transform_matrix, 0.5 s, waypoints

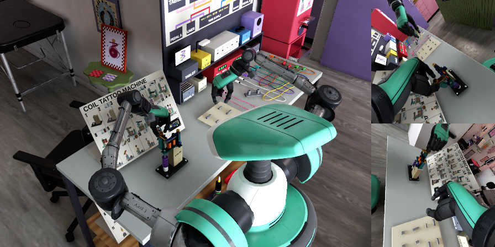R 424 -367 1120, 0 0 -100, 59 81 0, 15, tips 15 26 125, 15 68 125, 6 43 74, -10 40 66, -21 39 59. L 485 -76 1103, -1 0 -100, 19 98 -1, 8, tips 15 -30 125, 15 -63 125, 7 -43 74, -10 -40 66, -21 -39 60. Base. Camera -223 566 1950, 51 -56 -65, -74 -67 0
right matrix: -0.809 0.587 -0.003 0.424 0.587 0.809 0.001 -0.367 0.003 -0.001 -1.000 1.120; gripper: 0.015; thumb: 0.015 0.026 0.125; index: 0.015 0.068 0.125; middle: 0.006 0.043 0.074; ring: -0.010 0.040 0.066; little: -0.021 0.039 0.059
left matrix: -0.982 0.190 -0.007 0.485 0.191 0.982 -0.005 -0.076 0.006 -0.006 -1.000 1.103; gripper: 0.008; thumb: 0.015 -0.030 0.125; index: 0.015 -0.063 0.125; middle: 0.007 -0.043 0.074; ring: -0.010 -0.040 0.066; little: -0.021 -0.039 0.060
base: 0.000 0.000 0.000

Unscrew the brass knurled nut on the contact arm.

right matrix: -0.809 0.587 -0.003 0.423 0.587 0.809 0.001 -0.366 0.003 -0.001 -1.000 1.120; gripper: 0.014; ring: -0.010 0.040 0.065
left matrix: -0.982 0.187 -0.004 0.485 0.187 0.982 -0.002 -0.075 0.004 -0.003 -1.000 1.103; gripper: 0.000; thumb: 0.016 -0.042 0.122; index: 0.016 -0.053 0.123; middle: 0.007 -0.043 0.072; ring: -0.010 -0.040 0.064; little: -0.021 -0.039 0.058
